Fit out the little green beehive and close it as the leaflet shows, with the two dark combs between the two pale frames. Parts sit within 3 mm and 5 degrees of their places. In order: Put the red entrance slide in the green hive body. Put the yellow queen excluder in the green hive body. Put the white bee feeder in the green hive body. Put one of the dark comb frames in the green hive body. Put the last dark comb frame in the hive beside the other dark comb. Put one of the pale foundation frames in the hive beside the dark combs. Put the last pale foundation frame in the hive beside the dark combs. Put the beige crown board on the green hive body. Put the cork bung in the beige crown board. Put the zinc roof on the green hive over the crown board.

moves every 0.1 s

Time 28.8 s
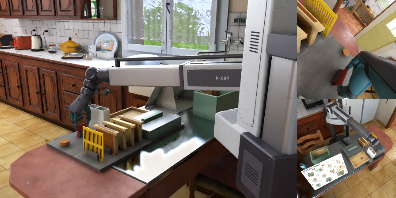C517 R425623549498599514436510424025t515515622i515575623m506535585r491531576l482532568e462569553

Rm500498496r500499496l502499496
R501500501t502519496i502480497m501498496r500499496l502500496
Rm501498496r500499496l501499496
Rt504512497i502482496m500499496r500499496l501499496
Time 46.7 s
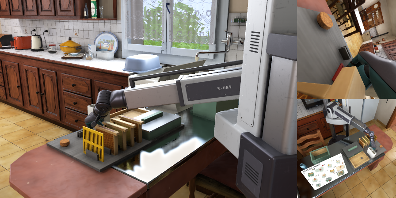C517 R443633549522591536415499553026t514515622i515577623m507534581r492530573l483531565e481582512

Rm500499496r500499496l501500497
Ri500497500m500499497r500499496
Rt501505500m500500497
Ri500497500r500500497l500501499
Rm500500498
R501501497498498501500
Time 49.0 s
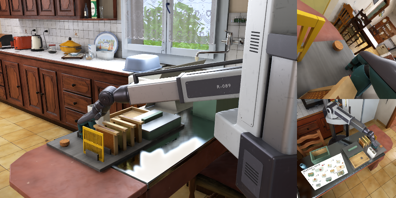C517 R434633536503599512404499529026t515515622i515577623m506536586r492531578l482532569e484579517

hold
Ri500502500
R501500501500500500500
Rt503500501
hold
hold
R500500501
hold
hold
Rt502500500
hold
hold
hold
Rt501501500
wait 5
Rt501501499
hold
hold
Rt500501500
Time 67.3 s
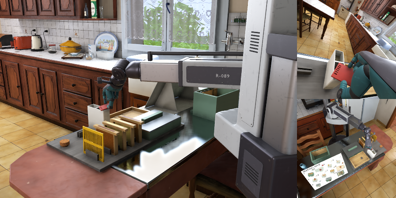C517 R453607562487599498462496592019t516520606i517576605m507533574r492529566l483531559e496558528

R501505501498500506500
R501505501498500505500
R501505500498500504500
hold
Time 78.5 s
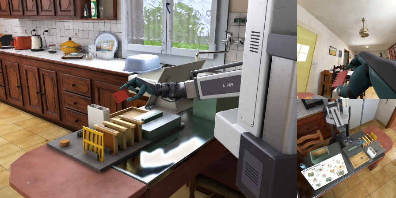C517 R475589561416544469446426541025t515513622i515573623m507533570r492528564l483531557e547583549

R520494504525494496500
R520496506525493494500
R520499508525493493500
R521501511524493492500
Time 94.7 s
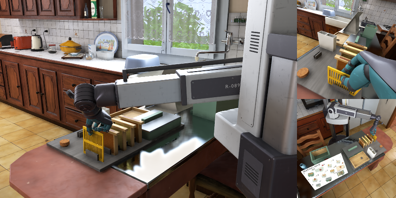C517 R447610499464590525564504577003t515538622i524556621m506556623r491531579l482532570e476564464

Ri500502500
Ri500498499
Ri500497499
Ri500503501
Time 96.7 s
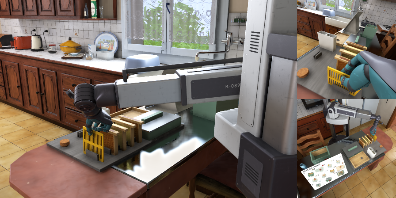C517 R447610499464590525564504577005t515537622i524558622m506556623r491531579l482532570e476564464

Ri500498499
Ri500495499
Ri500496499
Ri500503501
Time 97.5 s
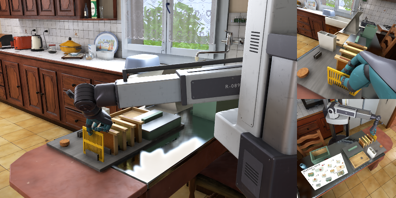C517 R447610499464590525564504577002t515538621i524554621m506555622r491531579l482532570e476564464

Rt504526488i497489496m499488494l501499496
Rt504526487i497487495m499487493r500499496l502499496
Rt504526486i497486494m499486492r500499496l502499496
Rr500499496l501500496
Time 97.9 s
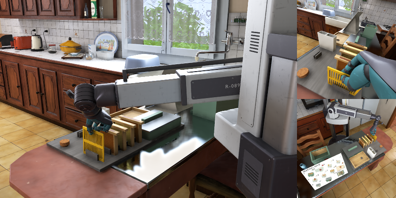C517 R447610499464590525564504577000t515540621i524553621m504554622r491530574l484531565e476564464

Rr500499496l501499496
Rt504526486r500499496l501499496
R501495501t504527486r500499496l501500496
R501488502
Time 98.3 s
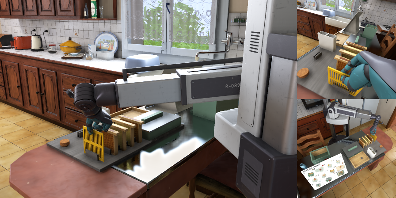C517 R447610499464590525564504577000t515540621i525553621m501553622r491529570l484530560e476563464

R501481502r500499496l500500498
R501478502r500500496l500500498
R501479502
R501483502t503527486m503487493r500500496
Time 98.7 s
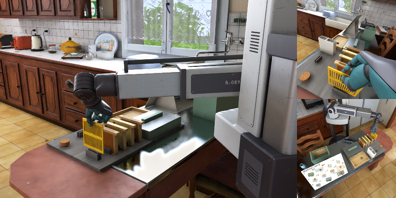C517 R448601499464590525564505577000t515540621i525553621m502553622r492529567l484531557e476557464

R501489501
R501495501
Rm497488494r500500497
hold
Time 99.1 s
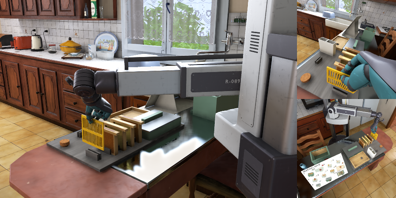C517 R448599499464590525564504577000t515540621i525552620m508554622r492528565l484531556e476554464

hold
R501488503
R503474506m499486492r500501498
R507462514500501500500
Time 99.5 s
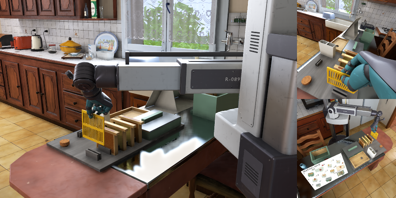C517 R448592500464590525564504577000t515540621i525552620m505554622r492528565l484531556e476550465

R512458523
R518460532500501500500
R522465539500501500500
R525471544
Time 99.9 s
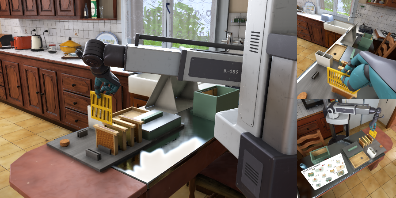C517 R456577514464590525565505576000t514540621i525552620m504553622r492529565l484531556e482537475

R527476546500501500500
R530481547500502500500
R530485546
R532488547501502499500
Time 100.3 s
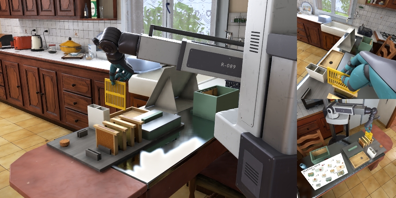C517 R468569532465590525566505575000t514540621i525552620m504553622r492529565l484531556e493530491

R533489546
R534491545
R535493546500501500500
R537494546500502500500i495486494m501486492
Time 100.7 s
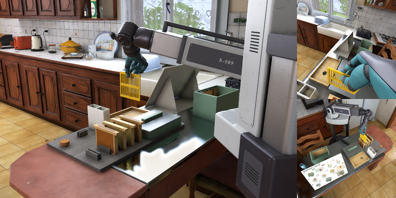C517 R482566551466590525567505574000t514540621i525553620m504553622r492529565l484531556e505527506

R537496544500502499500
R539497543500502499500
R539498543
R539499542500502500500
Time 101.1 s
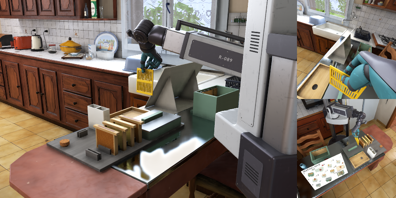C517 R496565566467591526568505573000t514540621i519554621m503552621r492529565l484531556e518526520

R540499542t503526487
R542500541
R542501539500502499500
R543502539
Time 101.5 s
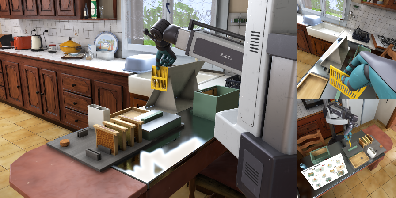C517 R516565585467591526570505571000t514540621i518554621m503552621r492529565l484531556e532526533

R543503538t502526486
R544503537501501499500
R544504536500502499500
R544504535t501525486
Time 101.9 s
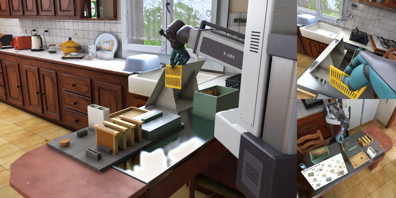C517 R534566600468591526571505570000t513540621i518554621m503552621r492529565l484531556e546527545

R546505535500502500500
R547505534
R548506533500502500500
R547506532
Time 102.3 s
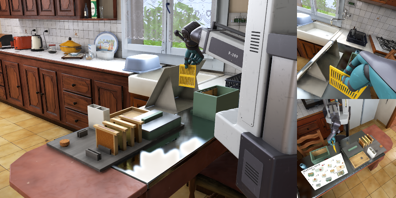C517 R554568613469591526572505569000t513540621i518554621m503552621r492529565l484531556e561529556

R548506532500502499500
R548507530t500525487i501484493m502488493
R549508530
R549508529500502499500
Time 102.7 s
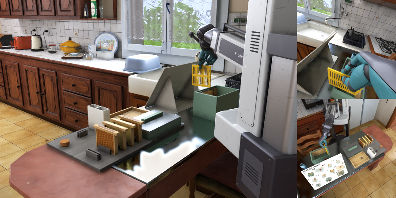C517 R574571625470592526573505568000t512539621i525551620m501553622r492529565l484531556e577531566

R549508529i497490496m503486492
R549510528
R549511526t503528486i496493497
R546511524500502500500i497491496m499487493
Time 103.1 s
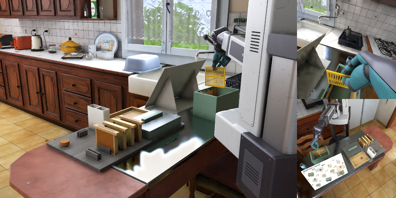C517 R594575636470592526574505567000t511539621i523551620m507553622r492529565l484531556e593534576

R541511521m498488494
R531511516
R522510511
R511506506t505526487i496492497m499485492
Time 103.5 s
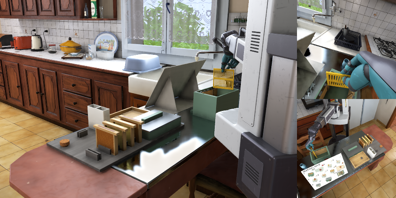C517 R606579641471592527575505566000t510540621i524550620m505555623r492529565l484531556e603537582

hold
Rt507526486m500484491
Ri498489496m501484491
hold
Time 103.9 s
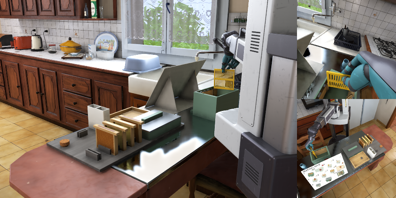C517 R606579641471592527575504566000t510540621i523551620m506554623r492529565l484531556e604537583

hold
R500501501
R500501500t507527486i497492497m498485492
hold
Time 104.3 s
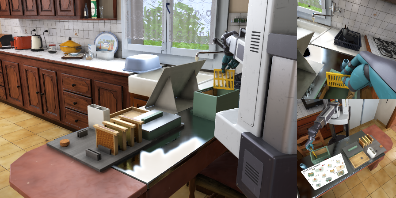C517 R606580641471592527575504566000t510540621i523550620m506554623r492529565l484531556e604538583

hold
Rt509527486i498491496m501484491
hold
R500500501501502500500
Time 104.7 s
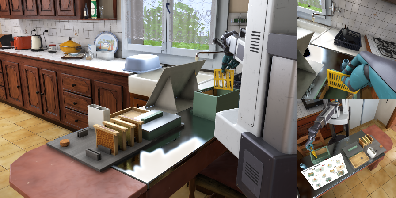C517 R606580641471592527575504566000t511540621i521552620m506554622r492529565l484531556e604538582

R499499501503504501500i499488495m499485491
R499499501504506502500
R499498500504507502500
R499500500504506502500
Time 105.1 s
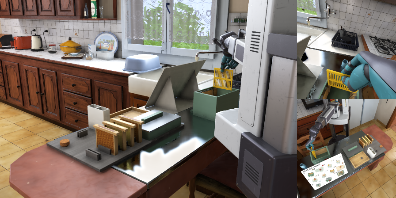C517 R606579641471589535581503559000t512540621i523552620m507553622r492529565l484531556e602538581

R499503501503504501500
R500506501502502501500
R500508501
R500508501t508527486i497489496
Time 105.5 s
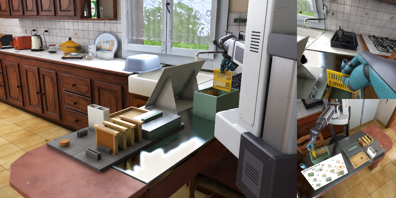C517 R605581642471588538582502557000t512540621i523552620m507553622r492529565l484531556e601541580

hold
hold
hold
R501500500499499500500
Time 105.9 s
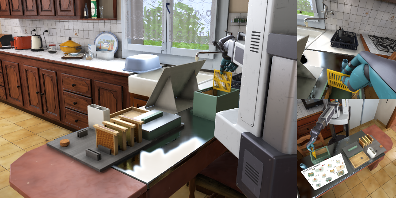C517 R605582642471588538582502557000t513539621i523552620m507553622r492529565l484531556e601542580

R502501499499497499500
R502501499500497499500t509528485
R502501500500497499500
hold
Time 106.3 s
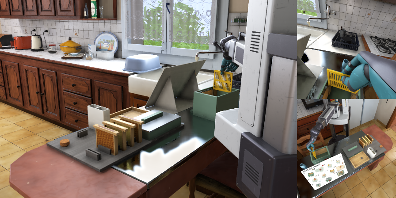C517 R606582641471589536579502561000t513539621i523552620m507553622r492529565l484531556e602542579

hold
hold
R500500500499499501500
R500501501
hold
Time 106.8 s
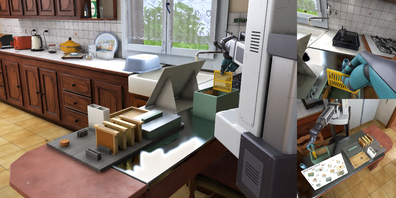C517 R606582641470589535579503561000t513539621i523552620m507553622r492529565l484531556e603542579

R500502501
hold
R500502501
R501503501
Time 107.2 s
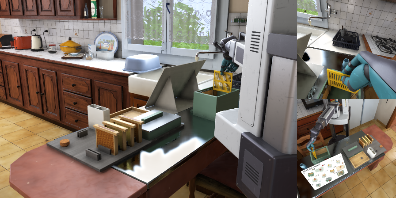C517 R606583641470589535579503561000t513539621i523552620m507553622r492529565l484531556e603542580

R501503501t509528485i498490496m498484491
hold
hold
hold
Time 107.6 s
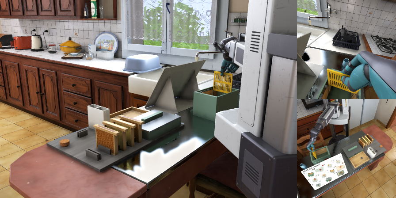C517 R606584641470589535579503561000t513539621i523552620m505553622r492529565l484531556e603543580

R500511500
R500522500500499500500
R500529501
R501531501
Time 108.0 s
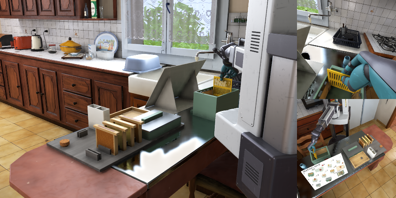C517 R606593641470589535578503562000t513539621i523552620m505553622r492529565l484531556e603549579

R501532500
R500531500
R500526501
R500520501
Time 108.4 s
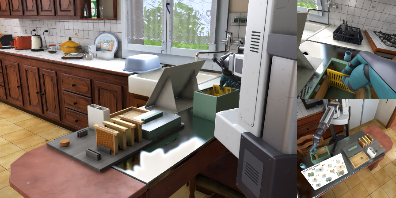C517 R606605641470589535578503562000t513539621i523552620m505553622r492529565l484531556e603559579

R501517500t510528484i498491496m499485491
R500513500500499501500
R500508500
R500502501500500500500m498484490
